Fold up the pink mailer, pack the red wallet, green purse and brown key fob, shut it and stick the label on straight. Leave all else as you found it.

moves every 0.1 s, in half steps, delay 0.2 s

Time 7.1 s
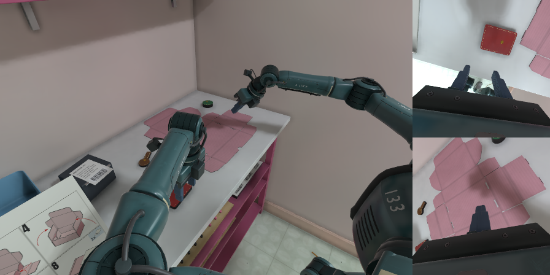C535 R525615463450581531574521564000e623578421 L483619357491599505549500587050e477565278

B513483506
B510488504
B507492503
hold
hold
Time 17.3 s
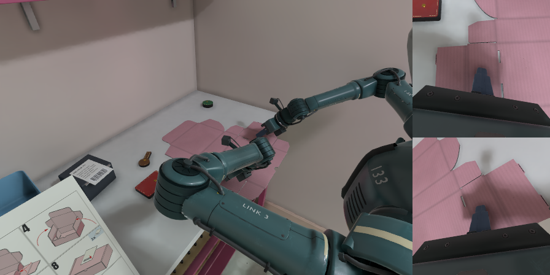C535 R552641451450579535573516567000e650575437 L509641390453581534573515567000e488571318

Re477452494
Re477464494
hold
hold
R504514495 L504514495
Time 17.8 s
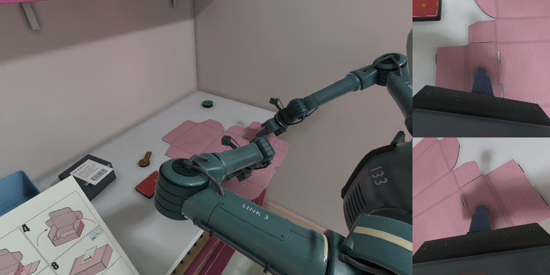C535 R552641451451580535573516566000e646563435 L509641390453581534573514567000e488571318

R504500495e507504501 L504502495
R503486492497498495540e514510501 L504488495495498496500
R504468485499492489540e511500499 L500478497497488485500
R504456472496484482540e505486497 L493474502499474469500
R507452449496480479540 L484476508501462457500
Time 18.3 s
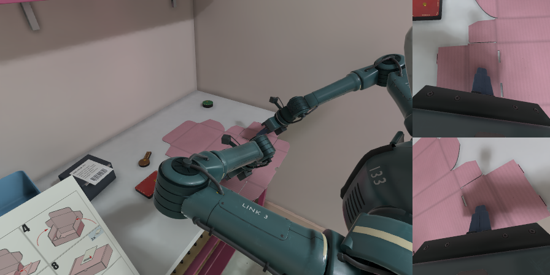C535 R552640451452581534573515567000e647564435 L509640390454583532573515567000e488570318

R512458430498482480540 L476478511500458452500
R513470416498484483540 L468478515501456450500
R512484410500486484540 L461482520501456450500
R512502410498490486540 L456486524503458451500
R512516410499492489540e467480497 L453490524506458451500
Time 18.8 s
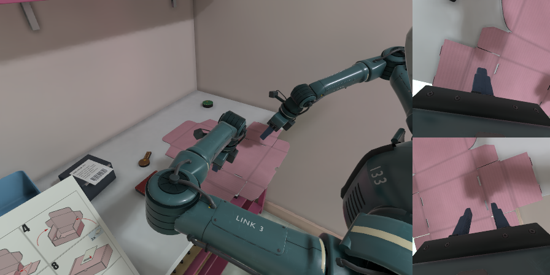C535 R555628433463589525562504578049e647558433 L503633393483597520542489590000e485572312

R513530419499492492540e466486498 L452492526506456451500
R510538432499494494539 L449496526506456451500
R507542452498496496500 L451498527507456452500
R504540470 L451502527508456451500
R501524486 L456504527510456452500
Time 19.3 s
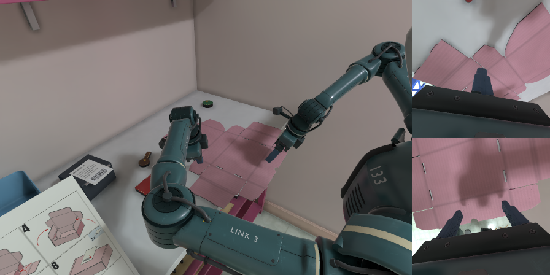C535 R559634412469592522557500582094e637554433 L490630400520595525493476597000e483579310

R500508497 L460506525509454453500
R500512500 L463508522510454452500
R499524502 L468512521512454453500
R499530502 L476514517510456455500
R500530500 L483514512509458459500
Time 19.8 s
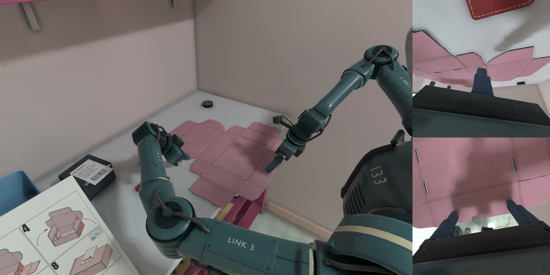C535 R559640409469593521556500583110e633556433 L479632406545576548443483581000e484589311

R502530501 L489512507509466466500
R500528500 L498512509507474475500
R500518500 L509516517506484487500
L522520530502496497500
L526516538
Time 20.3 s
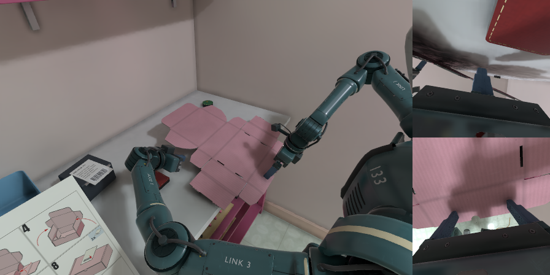C535 R559647409469593521556500583110e631561435 L476636410547557568418500557000e483599305

L526512538
L524506534
L522502533500500500500
L516496525505500497500
L510490516511500493500
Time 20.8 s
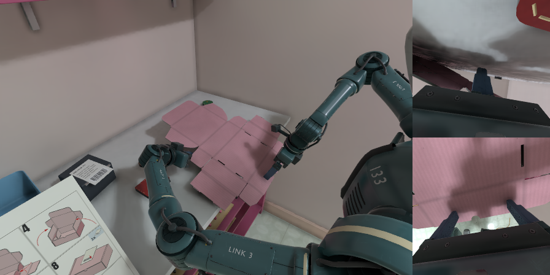C535 R559647409469593522556499583110e630561435 L483639419547556568417500556000e487601312

L509488512513500490500
R500498500 L509488512513500490500
R500484500 L507492508
R500468500e512474494
R501458498
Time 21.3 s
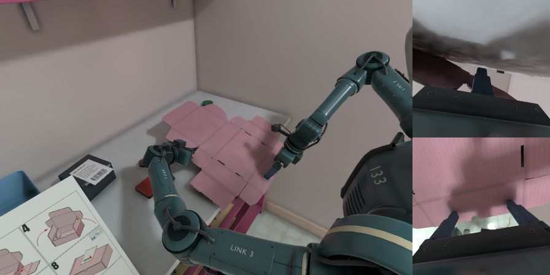C535 R559647409469593521556500583110e631561435 L486636423550546573417500556000e489604315

R494456501
R469458511505500509500
R438462520512500517500
R416476526517500524500
R405492530519500528500
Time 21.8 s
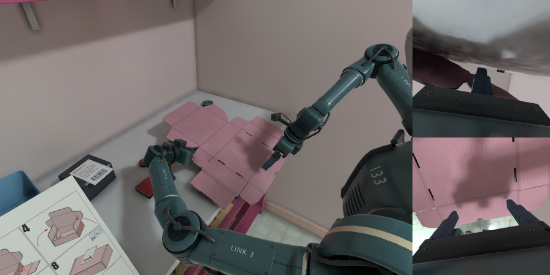C535 R554636411465590524556500583110e633555433 L486636424550546573417500556000e489604315

R417510528516500525500
R436524520512500520500
R466534511507500513500e469528501
R490536503e483522502
R500532500
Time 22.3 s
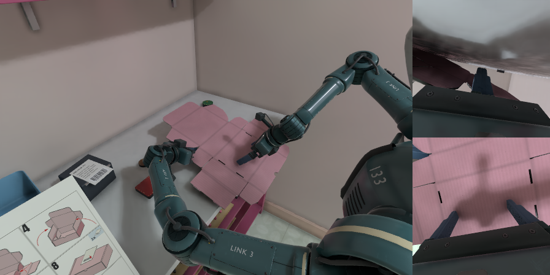C535 R534637417448577536556500583110e620560433 L486636424550546573417500556000e489604315

R501536498
R503536500
L498498503
hold
L498496503501498498500
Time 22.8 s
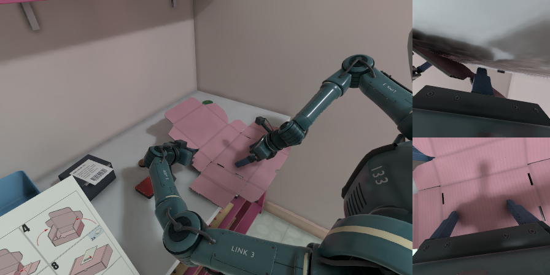C535 R533640418445575538556500583110e618563433 L486636423550546573418500557000e489604315

hold
hold
hold
L518490496497502500500
L539482490496504502500
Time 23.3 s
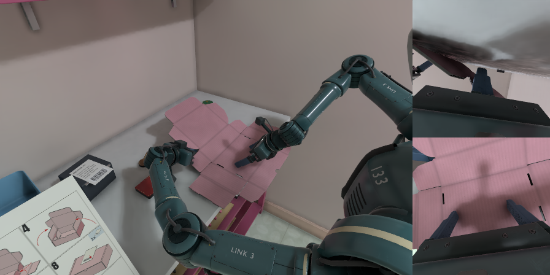C535 R533640418445574538556500583110e618563433 L486636423550545574417500556000e489605314

L545478485
L537478486
L535482482e484486469
L537482478
L540484475
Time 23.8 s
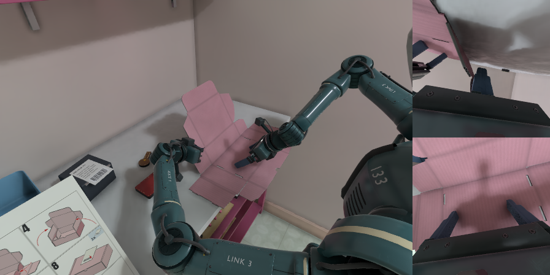C535 R533640418445575538557500582110e618564433 L494631419550547573418500557000e485603308

L540486475
L537490476
L534498476
L532508479
L532514479
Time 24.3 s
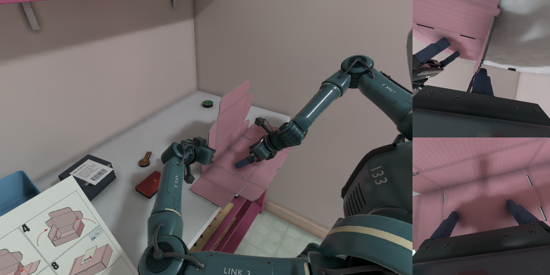C535 R533640418445575538557500583110e618564433 L504627413550547573418500557000e482600299

L530520481
L525524484
L523526487
L519526489
L512520494
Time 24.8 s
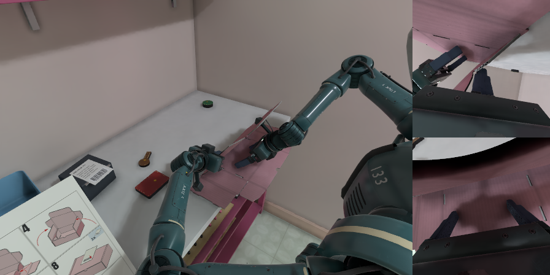C535 R533640418445575537556500583110e618564433 L511630408550546574417499556000e481601293

hold
hold
hold
hold
L507514498
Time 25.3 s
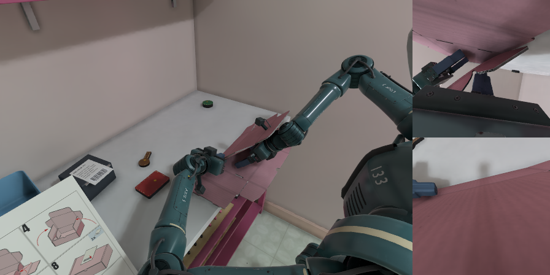C535 R533640418445575537556500583110e618564433 L512632407550545574417498556000e481602292

hold
hold
L497498500
L489484501
L482478506
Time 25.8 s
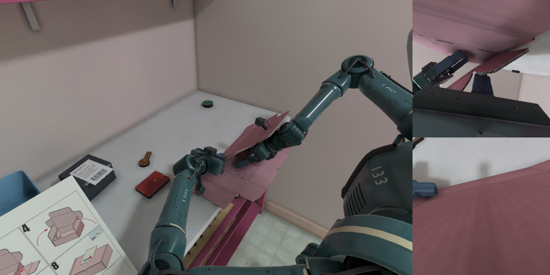C535 R533640418445575537556500583110e618564433 L512632407550546574418499557000e481602292

L477482513497500500500
L474488520
L469490524
L457492532
L446496539
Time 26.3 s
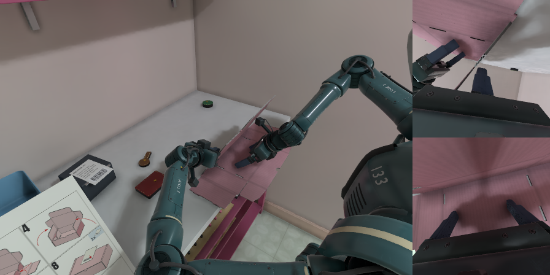C535 R533640418445575537556500583110e618564433 L506626410551546573418500557000e481600294

L440502544
L439506546
L452508536
L465508526
L479506517
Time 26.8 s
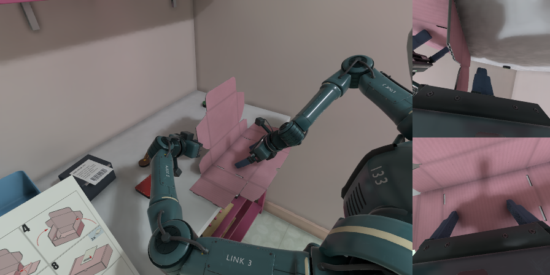C535 R533640418445575537556500583110e618564433 L492625420551547572418500558000e484600307

hold
hold
hold
R503510500 L490498484495508503500
R503496502495500493500 L478492463492516507500
R504484514490500487500 L471488439490524510500
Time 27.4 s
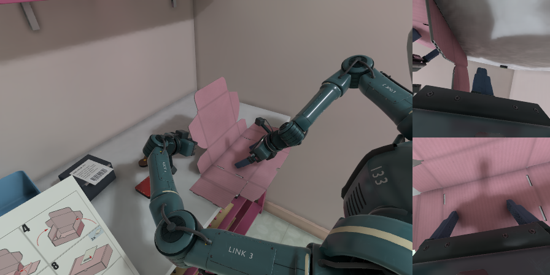C535 R533640418445575537556500583110e618564433 L489626422551547573418499557000e486600312

R502474530486500479500 L472486422487530513500
R503474551484500475500 L477490410485532519500
R505482568483500476500 L487494403484534520500
R505492575483500476500 L500498400483536522500e482470458
R504500572483500476500 L512502400481536524500e483472451
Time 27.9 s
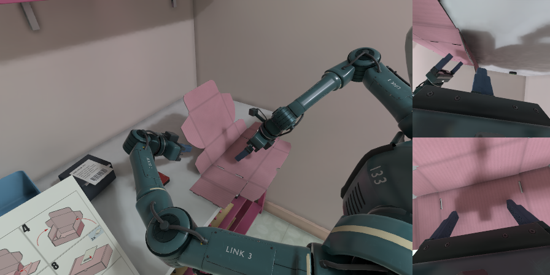C535 R534636424457585530556499583110e621557432 L482623405559559554433498575000e483593308

R505514555483500476500 L529508405482536526500e484472449
R504524537486500479500 L544512415481536531500
R502532517493498487500 L560518430483536535500
R501536506 L575520444483534535500
R500532500500500500500 L587522464486530534500
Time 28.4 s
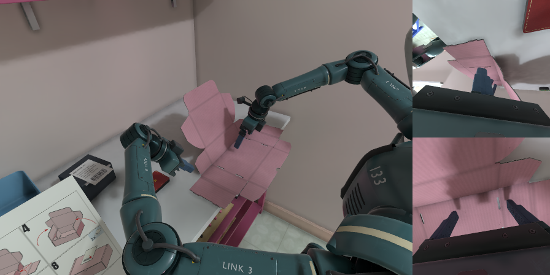C535 R535637441476596516556500583110e618560432 L487623380556580524462499592000e479585295

R500524500 L592522483488528534500
R500524500 L592524499490524533500
L591524511490522533500
L591522520492520532500
L590520528494520531500
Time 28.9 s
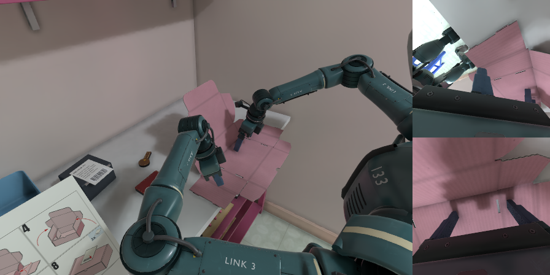C535 R535641442478596515555500583110e617563432 L510629371529596500488503599000e479581298

L588518534495518529500
L588518536496518530500
L586518540498516532500
L583518540500516533500
L582516539502518532500
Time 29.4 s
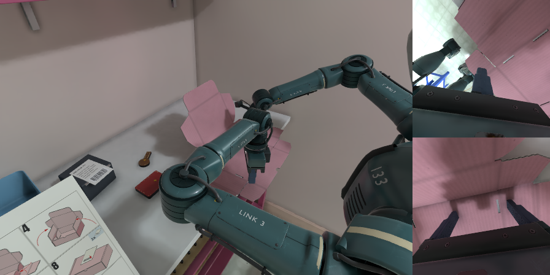C535 R535641442478596515555500583110e617563432 L535634379498600492505508600000e490576323

L572514534502516532500
L557512525505514529500
L540508514504512524500
L522504507502506514500
hold
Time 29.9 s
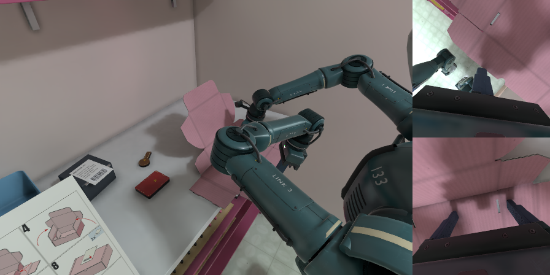C535 R535641442478596515555500583110e617563432 L555637388467594497517510598000e513572346

hold
hold
hold
hold
hold
L498504503
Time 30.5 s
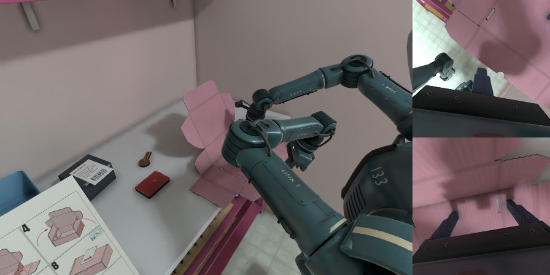C535 R535641442478596515555500583110e617563432 L558638388461592499519510598000e518571349

hold
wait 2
L500524497500504500500
L502548494
L501558496
L496554502
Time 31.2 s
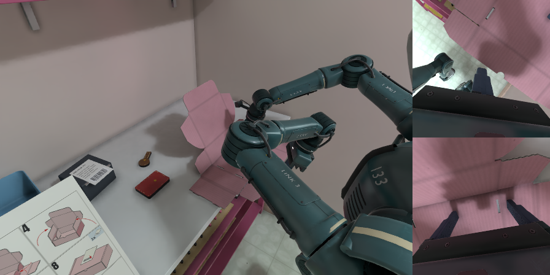C535 R535641442478596515555500583110e617563432 L558640388461592499521510597000e518572349

L489544507
L484528510
L482514514
L483504512
L491490508
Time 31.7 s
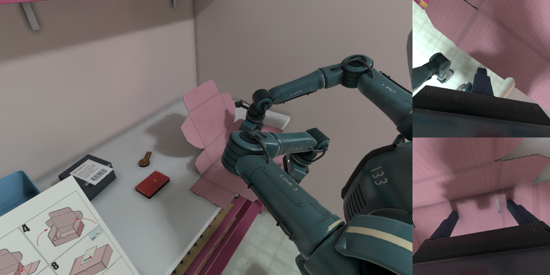C535 R535641442478596515555500583110e617563432 L557652389461592499521510597000e518579350

L496474505501502498500
L496464505504510498500
L494458508507518498500
R501524498 L488452516510526497500
L481450521511532496500
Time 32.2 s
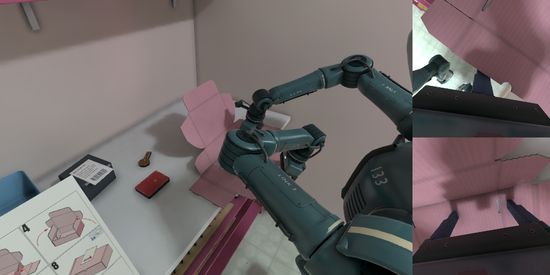C535 R535641442478596515556500583110e617563432 L555648390462592502525508597000e516576348

L472446526514536496500
L466448530515536494500
L461456530515530494500
L459466529513522493500
L457478529513514493500
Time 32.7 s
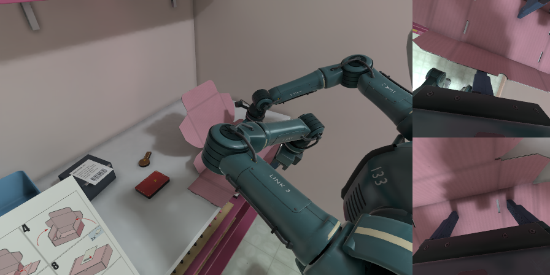C535 R534641442478596516557500582110e617563432 L550635395470593522552497585000e506568340

L457490529513508493500
L459502529509504492500
L462512529502502491500
L467518525498502493500
L471522521498500493500
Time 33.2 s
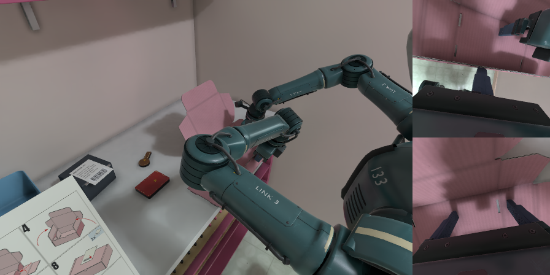C535 R534641442477596516557500582110e617563432 L540630401481592535562484577000e497568331

L476524517495500493500
L482524514495500493500
L489518507
hold
hold
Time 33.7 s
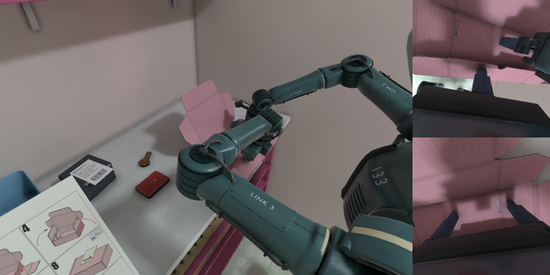C535 R534641442477596516557500582110e617563432 L534634406487594533561482577000e495573329

hold
hold
hold
hold
hold
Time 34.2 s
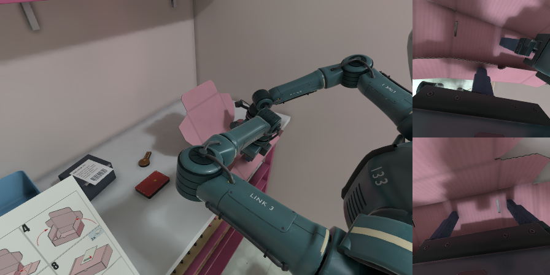C535 R534641442477596516557500582110e617563432 L534634406488594533561481577000e495573329

L495510503
hold
hold
L505498497502498504500
L514486488504498508500
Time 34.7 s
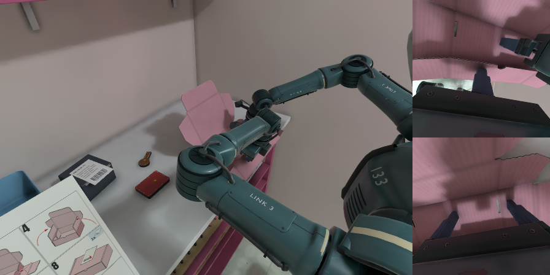C535 R534641442477596516557500582110e617563432 L534634406488594533561481577000e495573329

L529480479503500510500
L538482474501498511500
L545492469496496512500
L545500469489494507540e533476529
R504518498 L543482475492488494540e517482514
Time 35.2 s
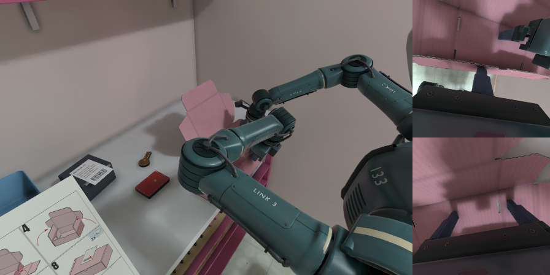C535 R534641442477596516557500582110e617563432 L540630402480592535562484577000e497569331

R505514497 L537460478502482478540e496488492
R511514493 L532452479506474464540
R518514486 L528452481507468455532
R524514483 L520462480508464451500
R524514486 L515470478507462449500
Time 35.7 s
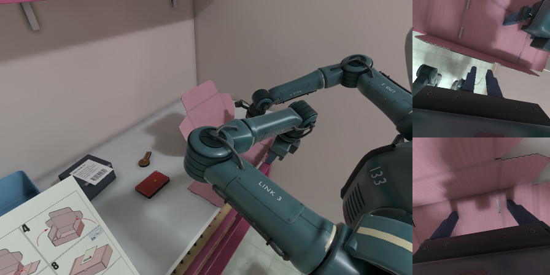C535 R534641442478596515556500583110e617563432 L550624395484594531551481584022e499565332

R516520490 L507480475506460451500
R509524495 L504488472504460452500
Re493502499 L499496472503460454500
R508526496 L494502469502458453500
L489508466500458454500
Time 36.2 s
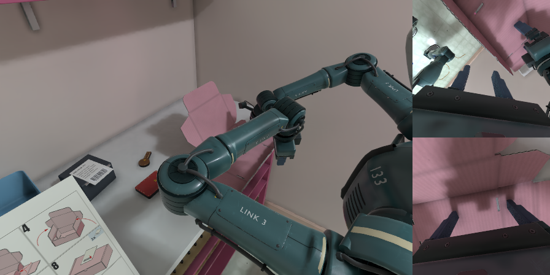C535 R537641439477596516556500583110e620562433 L554615388517591538499461592050e488572318

L486516463499458453500
L483524461497460455500
L477532459498462458500
L471540457497462459500
L467548454497464462500
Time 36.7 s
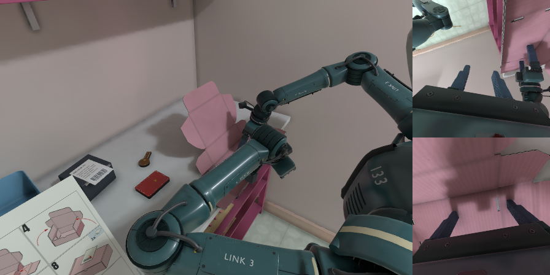C535 R537641439477596516556500583110e620561433 L552618378537578550448472581050e479585297

L468550460498470468500
L469550465497476475500
L475544477498484483500
L480536487497492490500
L488520496
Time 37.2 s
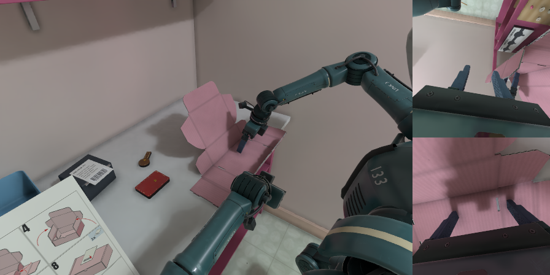C535 R537641439477596516556500583110e620561433 L544630366543566562420496560050e480596269

hold
L500502503500500500500
hold
hold
L500500500
hold
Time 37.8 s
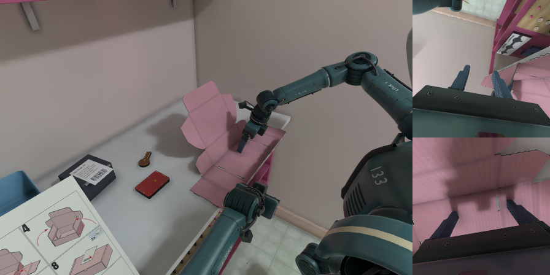C535 R537641439477596516556500583110e620561433 L541634364544564563418500557050e481597264

L496500502496500502500
L495502503488500509500
L493502505483500512500
L492502504482500514500e490484538
L493506509488500509500e492486529
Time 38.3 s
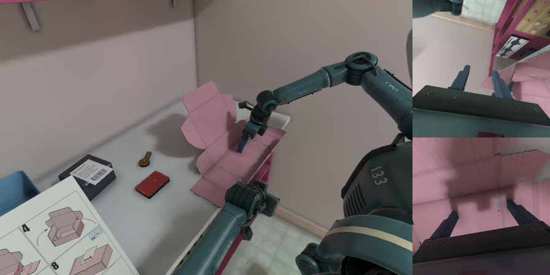C535 R537641439477596516556500583110e620561433 L541634364541569559418500558050e481597266

L493510522498500499500e498504516
L485510532507500495500e501512506
L474504536508500493500
L469500539508500493500
L469500546512500491500
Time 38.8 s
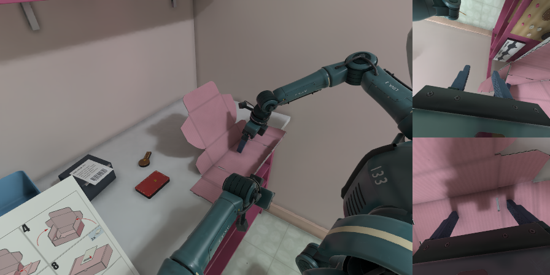C535 R537641439477596516556500583110e620561433 L538636368539573556418500558050e479596272

L472500552517500488500
L480502551522500485500
L490502548522498485496
L500500546522498485500
L509502543517500488487
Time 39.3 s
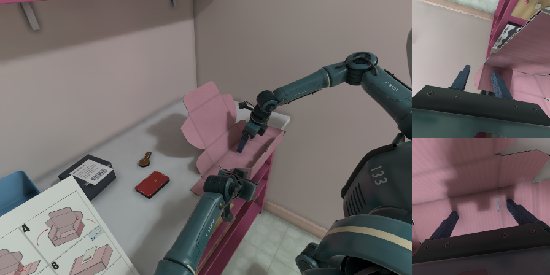C535 R537641439477596516556500583110e620561433 L532636380547561565419500558049e480600274

L513504538
L516502531503500500481
L517502524
L515504517500498500490
L513502510500498500490
